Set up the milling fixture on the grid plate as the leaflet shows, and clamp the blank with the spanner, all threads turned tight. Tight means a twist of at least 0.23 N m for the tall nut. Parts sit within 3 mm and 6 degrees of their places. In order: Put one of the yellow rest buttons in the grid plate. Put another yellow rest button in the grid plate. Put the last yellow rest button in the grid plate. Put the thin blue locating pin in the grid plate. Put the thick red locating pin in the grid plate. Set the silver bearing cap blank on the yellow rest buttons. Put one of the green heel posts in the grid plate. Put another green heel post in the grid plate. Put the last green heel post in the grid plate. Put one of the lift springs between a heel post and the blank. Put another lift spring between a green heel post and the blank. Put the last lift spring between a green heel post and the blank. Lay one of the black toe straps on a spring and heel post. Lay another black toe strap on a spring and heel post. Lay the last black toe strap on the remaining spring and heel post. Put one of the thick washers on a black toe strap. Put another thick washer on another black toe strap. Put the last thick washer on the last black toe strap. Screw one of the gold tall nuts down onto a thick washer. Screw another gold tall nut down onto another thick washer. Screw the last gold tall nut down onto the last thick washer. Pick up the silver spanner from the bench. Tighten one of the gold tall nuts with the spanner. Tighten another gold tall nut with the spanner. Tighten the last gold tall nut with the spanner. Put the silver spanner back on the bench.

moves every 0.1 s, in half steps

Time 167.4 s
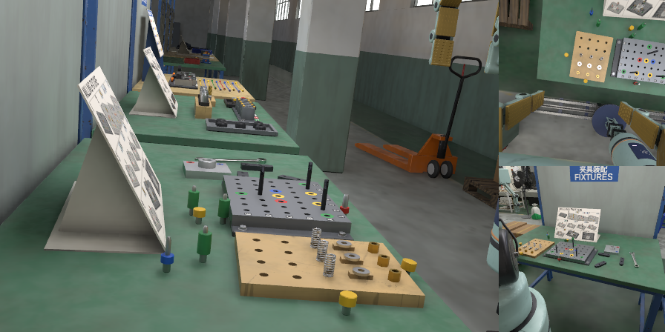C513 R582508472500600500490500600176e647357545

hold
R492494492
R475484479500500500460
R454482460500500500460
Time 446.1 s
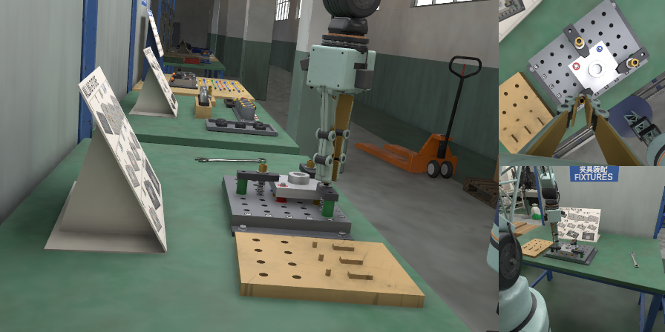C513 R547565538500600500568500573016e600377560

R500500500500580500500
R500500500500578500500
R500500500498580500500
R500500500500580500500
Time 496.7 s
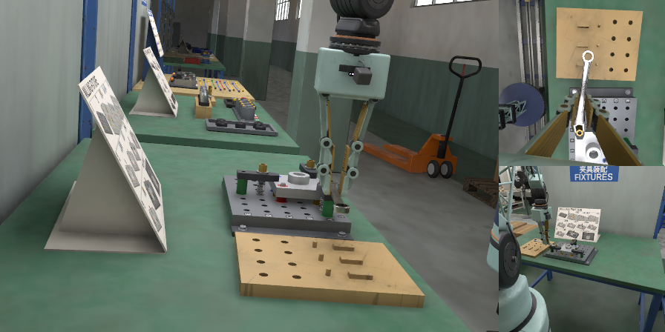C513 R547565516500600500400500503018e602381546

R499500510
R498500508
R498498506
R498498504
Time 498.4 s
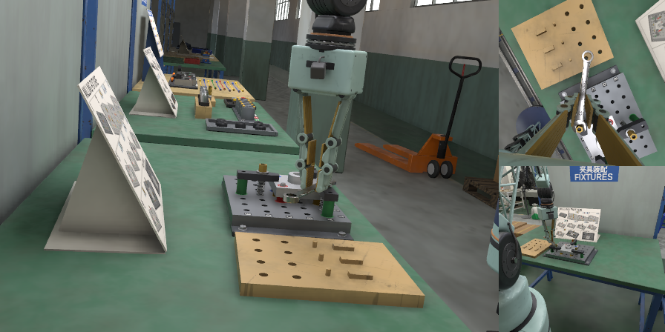C513 R538565520501600500412501547018e597383550

R477500515502540504500
R479500517502540504500
R481500517502538504500
R483500519502538504500
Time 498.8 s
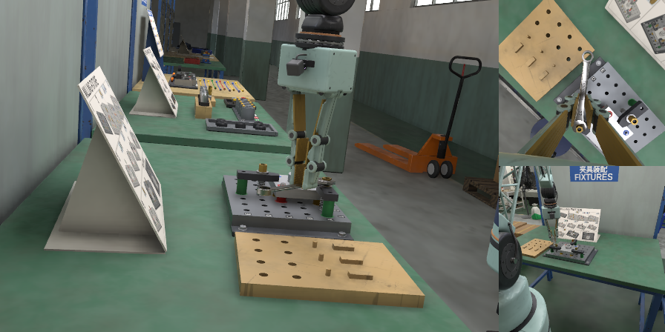C513 R534565523501600499430501571018e594384553

R483500521502540502500
R483500523502540502500
R489500519502532502500
R495500512502520504500
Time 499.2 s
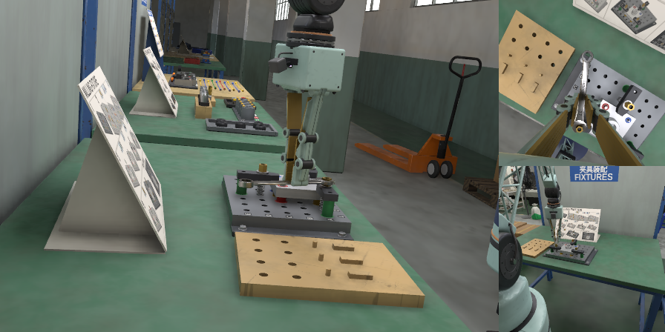C513 R530565528501600499454502589018e592385556

R496500508502512502500
R496500506502510502500
R496500506502512500500
R496500506502512502500
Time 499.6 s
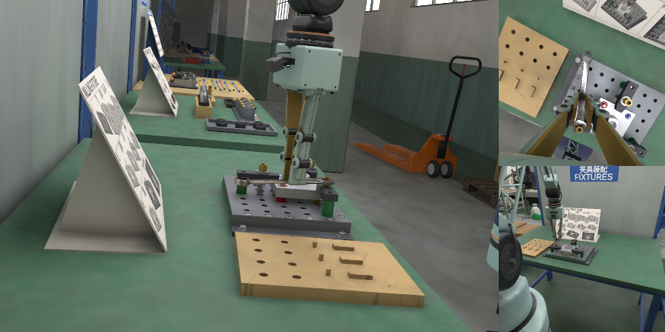C513 R529565529500600499461501592018e592385556

R497500510502516502500
R495500514502522502500
R495500518502528500500
R495500520502530500500
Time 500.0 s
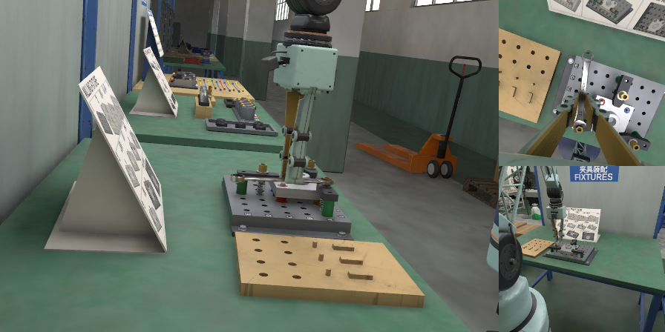C513 R528565531500600499475501597018e592385558

R497500518502526500500
R499500512502518500500
R500500508502512500500
R500500508502510500500
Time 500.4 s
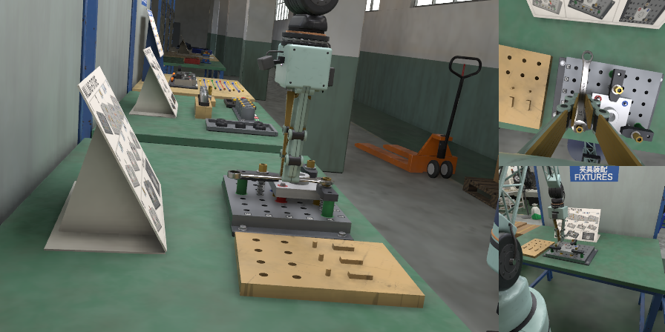C513 R527565534500600499488501599018e591385559

R500500508502512500500
R500500508502512500500
R500500508502512500500
R500500498500496500500
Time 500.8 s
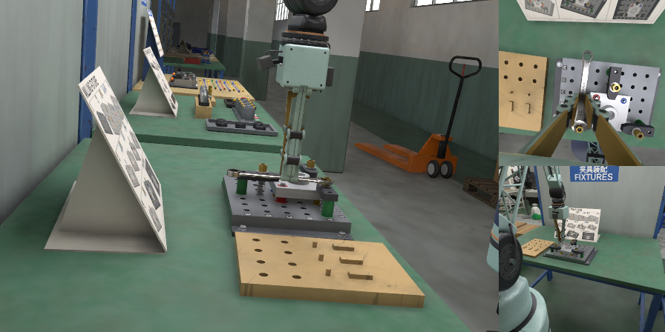C513 R527565535500600499494501600018e591384560

hold
hold
R500498500
hold
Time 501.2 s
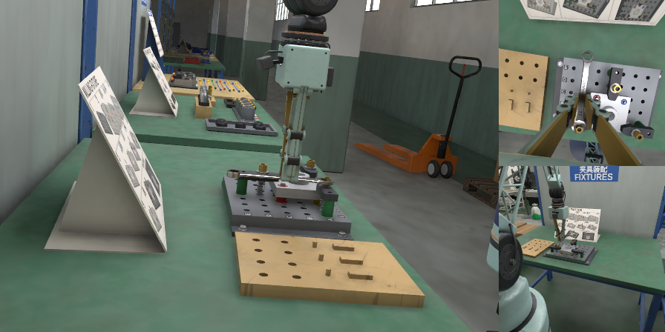C513 R527565535500600499491501600018e591385560

hold
R502498498500498500500
R500498498502496500500
R496498496
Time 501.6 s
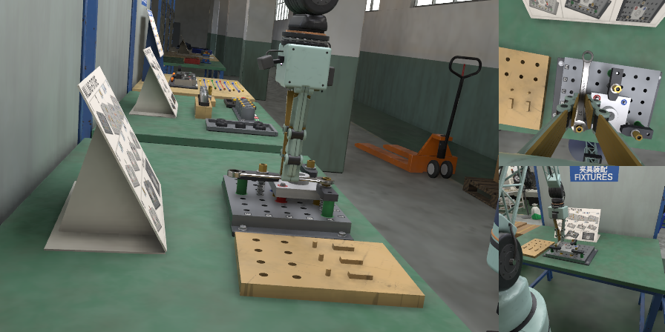C513 R527565534500600500489500599018e591385560

R490500495
R486500495
R484500493
R484500493
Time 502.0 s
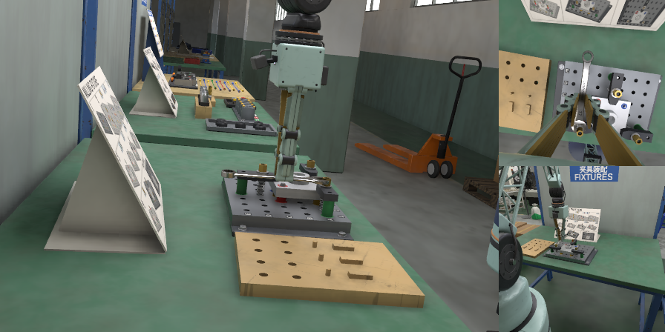C513 R524565533501600500489500599018e590386559

R486490497
R486466501
R469454512498496502500
R435466530500492502500
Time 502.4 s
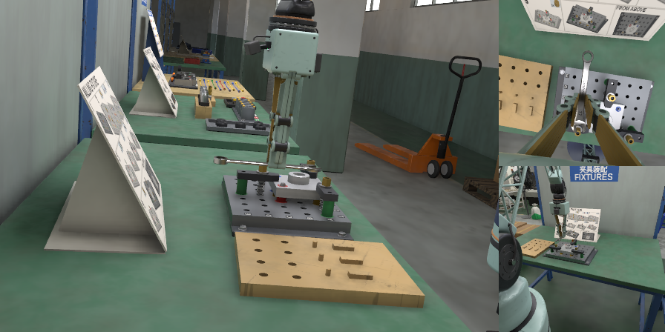C513 R518558535499600500487500599018e591384561

R408486543500492500500
R396498546500490500500
R402508543500490502500
R414520537500492504500
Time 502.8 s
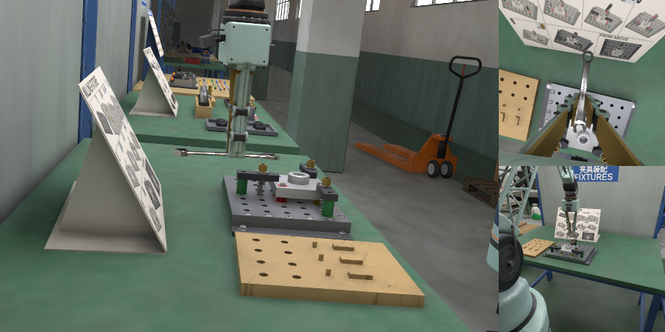C513 R497559544502600499480501598018e580393567

R437530527500494506500
R471536514
R494530502
R502514498
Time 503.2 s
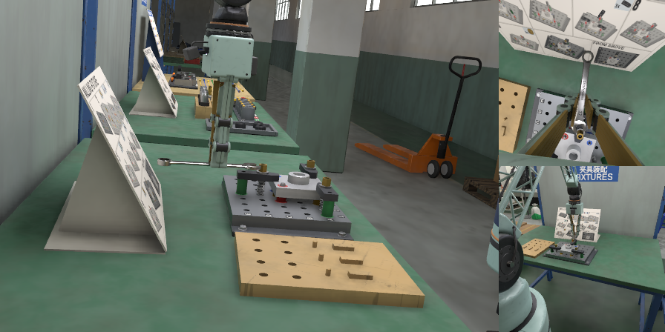C513 R491565547501600499478501598018e574399569

hold
hold
hold
hold
R502500500
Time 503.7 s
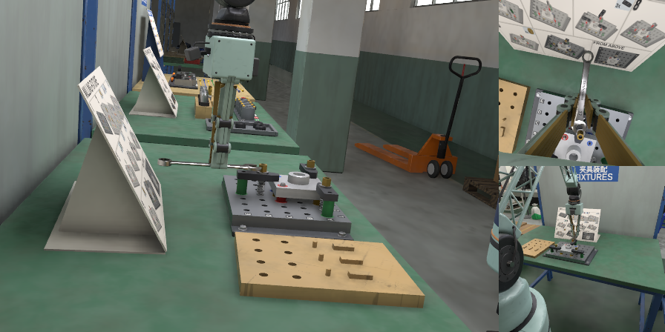C513 R491565547500600499478501598018e574399568

R506500502
R508500502502498500500
R510500503
R510500503
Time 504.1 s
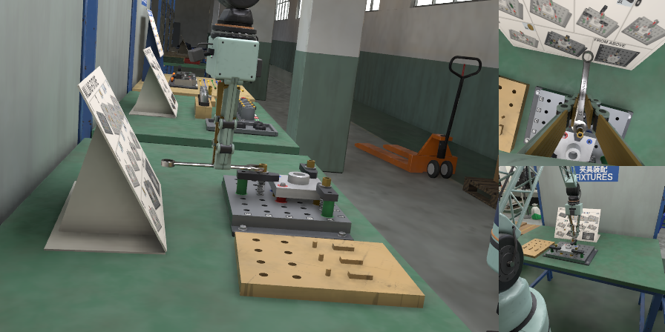C513 R493566547500600500477499597018e575398568

R510498505
R510498505
R510500505
R508500504
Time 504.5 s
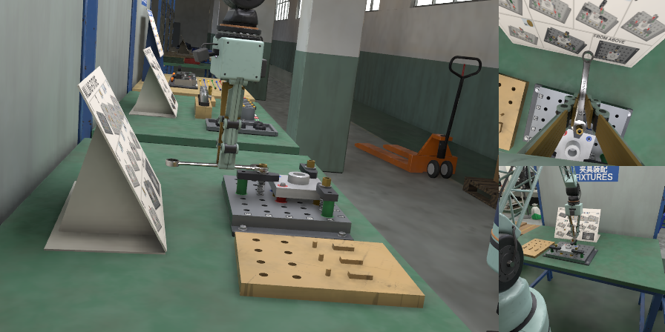C513 R495565548499600500477500597018e576397569

R508500504500502498500
R508500504
hold
hold
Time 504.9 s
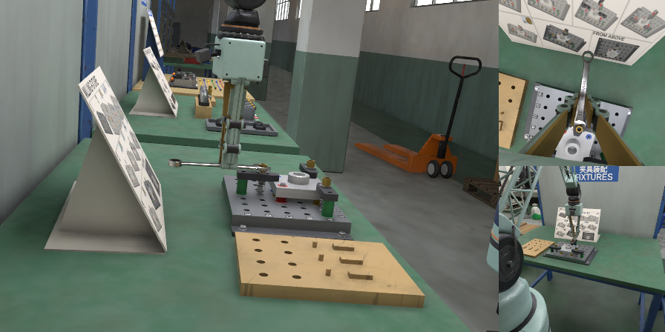C513 R496565549500600500478500597018e576396569

hold
R500500502500506498500
R498498508500514500500
R499498516500526500500
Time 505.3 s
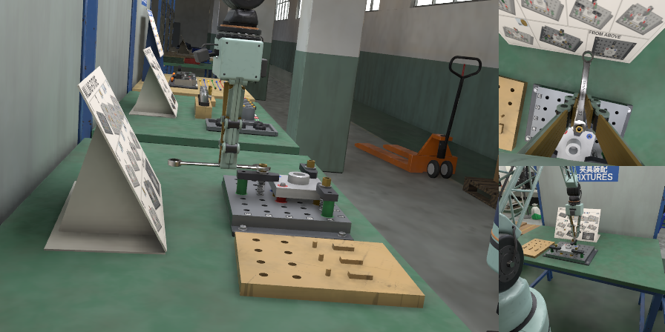C513 R496566550500600500484500599018e576397570

R499498522500536500500
R499500526500540500500
R501500524502538498500
R503500518502528500500
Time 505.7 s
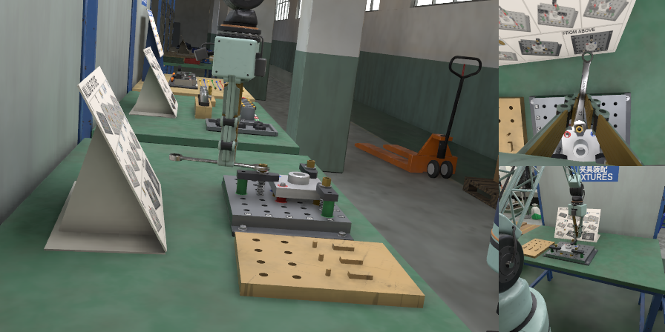C513 R495566555500600499510501599018e576396573

R503500512502520500500
R503500510502516500500
R502500508502516498500
R502500508502516498500
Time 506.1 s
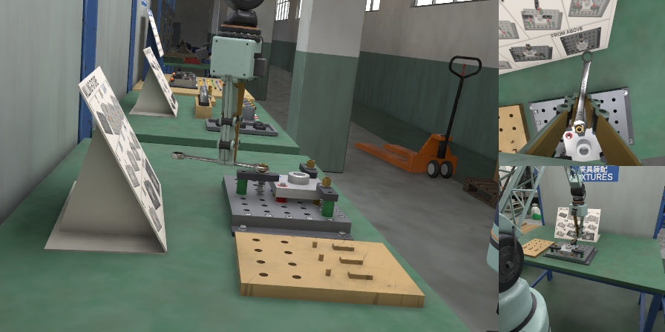C513 R496566558500600499521501598018e576396575

R504498508502514500500
R505498510502516500500
R505498510502516500500
R504500508502516498500
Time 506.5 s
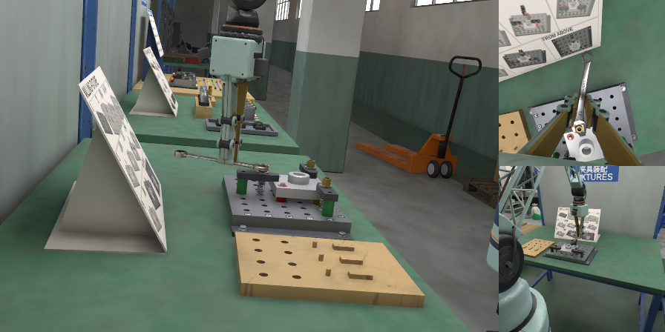C513 R496565559499600499529501596018e576395576

R504500508502514498500
R504498508502514498500
R507498510502518498500
R509498516502526498500
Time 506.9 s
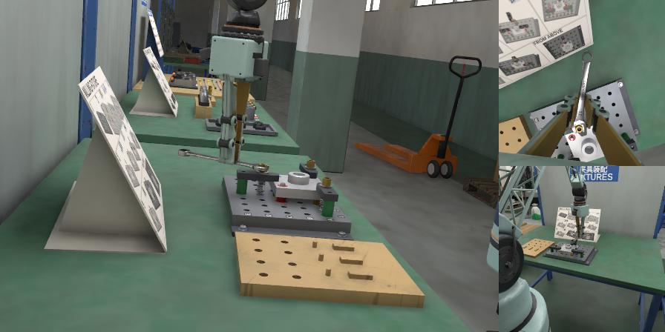C513 R497566561500600499541501591018e576395577

R511498521502536498500
R515498523502540498500
R517498521502540498500
R517500521502540496500
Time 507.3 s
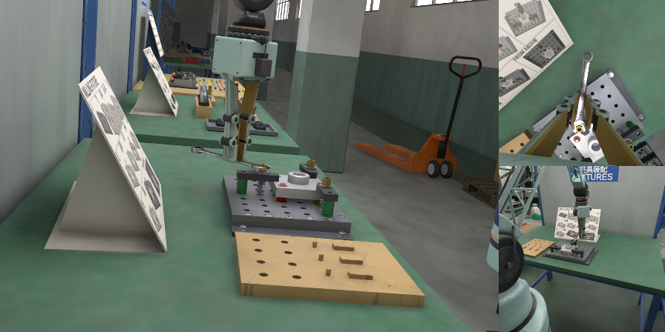C513 R500565566499600499565501576018e578393580

R519500519502540496500
R519498517502536496500
R517498513502530496500
R512498507502522496500
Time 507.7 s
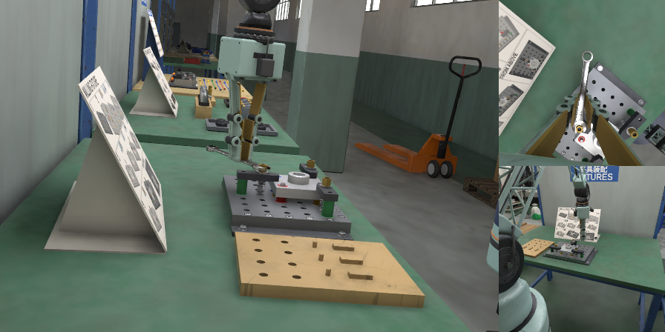C513 R503566570499600499581501559018e579391582

R510498505502514496500
R508498504500512496500
R508498504500512496500
R508498504500512496500
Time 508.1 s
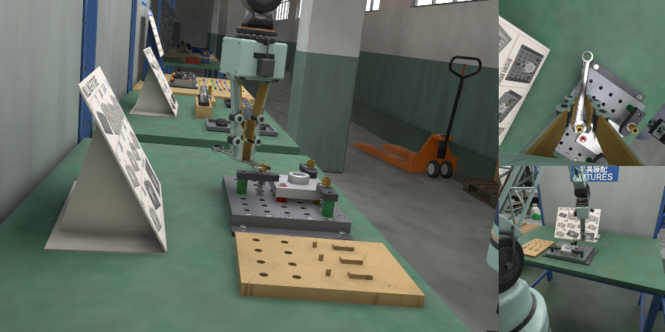C513 R504566570499600500585501553018e579390582

R508498504500512496500
R510498503500512496500
R510498503500512496500
R510498503500512496500
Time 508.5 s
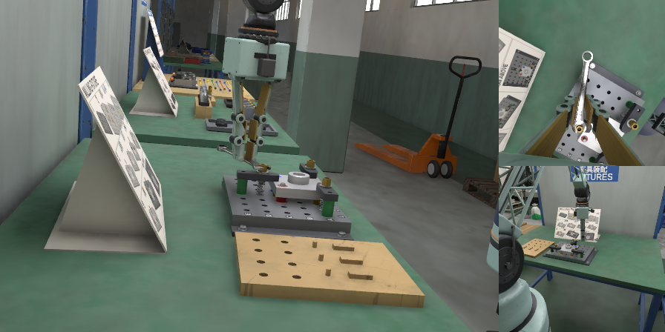C513 R505566571499600500588501547018e580390582

R508498504500510496500
R508498504500512496500
R510498503500512496500
R500498500500498500500
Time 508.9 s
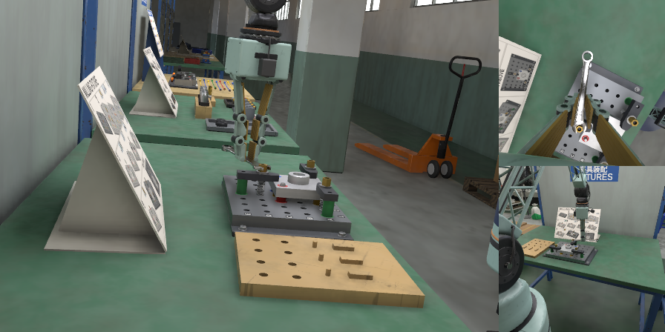C513 R506566572499600500591501541018e580389583

hold
hold
R500500500
hold
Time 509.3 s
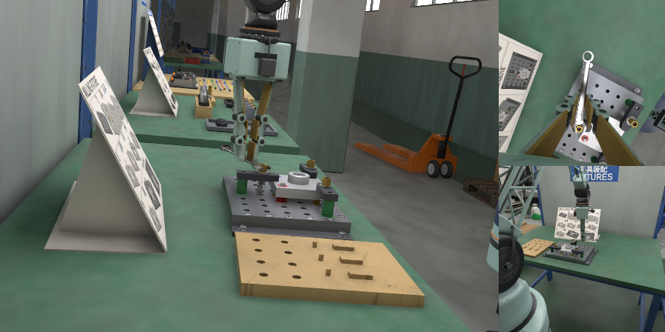C513 R506565572499600500590501543018e580389583

hold
R498500498500498498500
R498500498500496498500
R496500502
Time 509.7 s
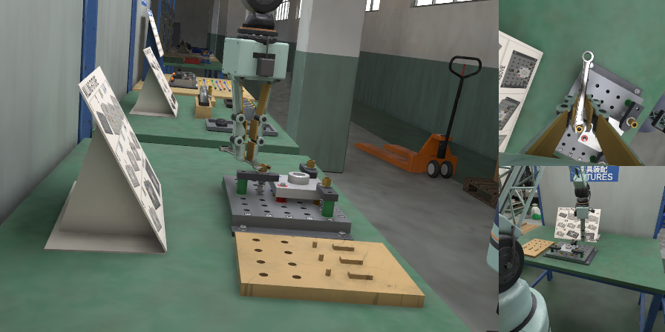C513 R505566571500600500589500545018e580390583

R494498506
R491498511
R489500513
R487500513
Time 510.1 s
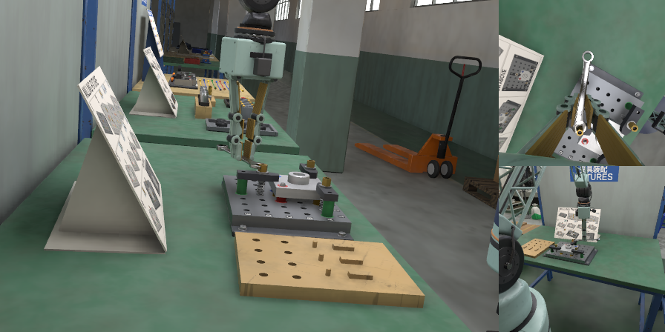C513 R503566574500600500589500545018e579391584

R489496513
R495478510500498502500
R507460510500496502500
R533460526502488500500
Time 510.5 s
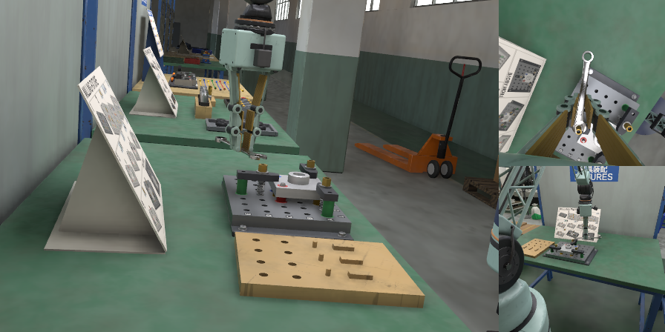C513 R504560576499600500588501547018e581388586

R559474549502480500500
R573490562500474498500
R578498566500474498500
R565516555502478496500
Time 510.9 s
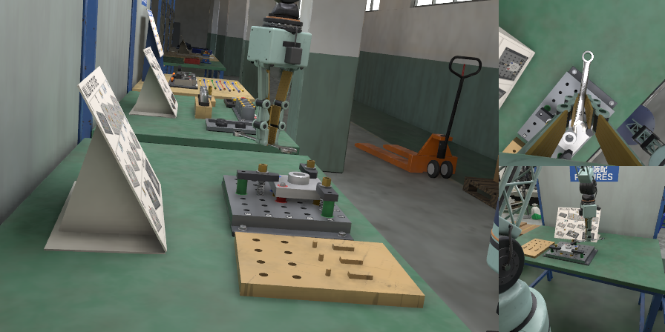C513 R519559589498600499578502563018e590379593

R550526541502482496500
R527534525
R509532510
R502520500
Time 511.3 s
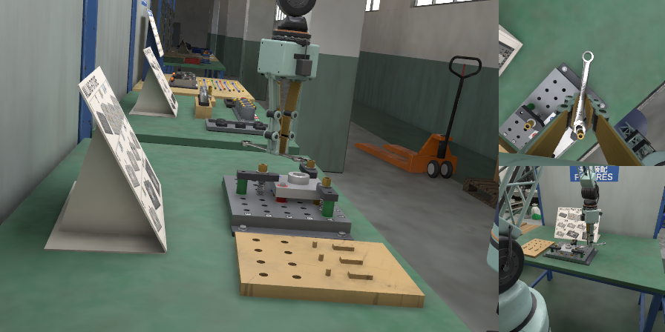C513 R524565594499600499574501567018e588380597

hold
hold
hold
hold
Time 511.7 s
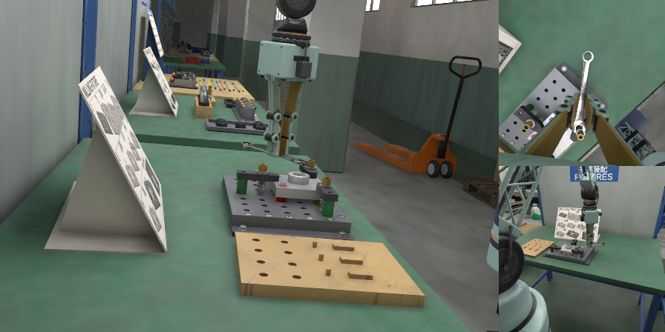C513 R524566594500600500574500567018e588381596

R500500498500498500500
R504500496
R508498496
R508498496
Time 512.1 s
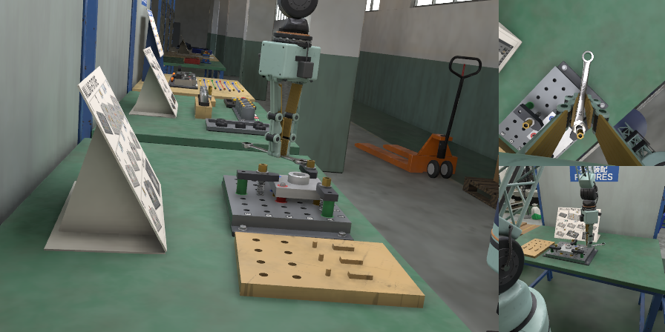C513 R525566593499600500573500568018e588381596

R508498496500500498500
R508500496
R508500496
R508500496
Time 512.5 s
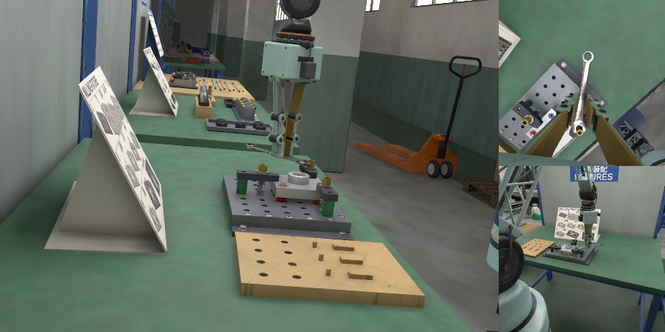C513 R527566592500600500573500568018e588380595

R508498496
R508498496
R506498496
R504500498
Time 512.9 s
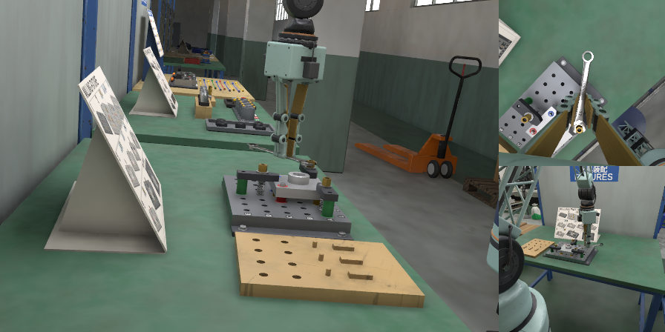C513 R528565591500600500573500568018e589380594

hold
hold
hold
R502498502500506500500
R506498506500512500500
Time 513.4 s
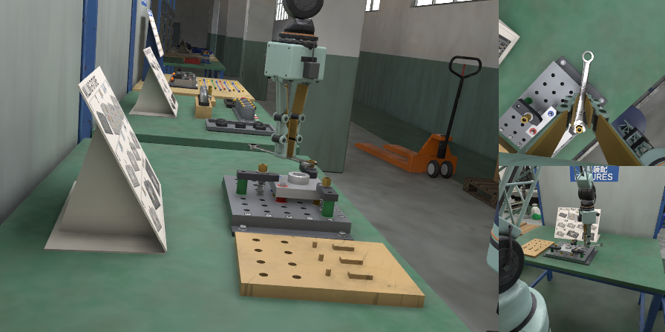C513 R529566591500600500574500568018e589380594

R513500511500524500500
R519500515500534500500
R521500515500538498500
R523498513502538496500
